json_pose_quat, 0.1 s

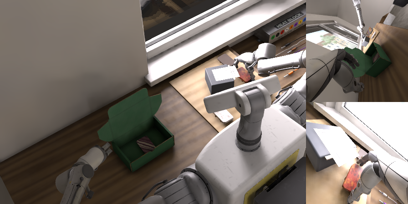R 595 -607 815, 0 0 -100, 100 -7 0, 104, tips 9 -10 133, 25 112 135, 7 112 136, -11 44 71. L 577 230 942, 52 -32 -79, -3 92 -39, 55, tips 13 -15 134, 25 -87 136, 7 -86 135, -11 -44 71. Base. Camera -392 584 2383, 55 -36 -75, -62 -78 -8
{"right": {"position": [0.595, -0.607, 0.815], "rotation": [0.000, 0.732, 0.682, -0.001], "gripper": 0.104, "thumb": [0.009, -0.010, 0.133], "index": [0.025, 0.112, 0.135], "middle": [0.007, 0.112, 0.136], "ring": [-0.011, 0.044, 0.071]}, "left": {"position": [0.577, 0.230, 0.942], "rotation": [0.261, -0.069, 0.945, -0.187], "gripper": 0.055, "thumb": [0.013, -0.015, 0.134], "index": [0.025, -0.087, 0.136], "middle": [0.007, -0.086, 0.135], "ring": [-0.011, -0.044, 0.071]}, "base": [0.000, 0.000, 0.000]}

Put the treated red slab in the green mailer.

{"right": {"position": [0.595, -0.606, 0.812], "rotation": [0.001, 0.732, 0.681, -0.001], "thumb": [0.008, -0.009, 0.133]}, "left": {"thumb": [0.012, -0.015, 0.134], "middle": [0.007, -0.087, 0.135]}}
